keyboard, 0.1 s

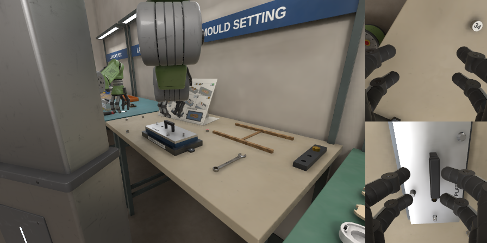R -55 191 772, 0 100 0, -81 0 -58, 35, tips 19 -26 147, 18 25 146, -18 25 146, -18 -25 146. L -392 225 1059, 0 100 0, 28 0 96, 70, tips 18 43 147, 18 -43 147, -18 -43 147, -18 43 147. Base. Camera 325, -1 29 96, 100 3 0

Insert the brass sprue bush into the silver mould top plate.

R> d25 w10 e4 L> x1
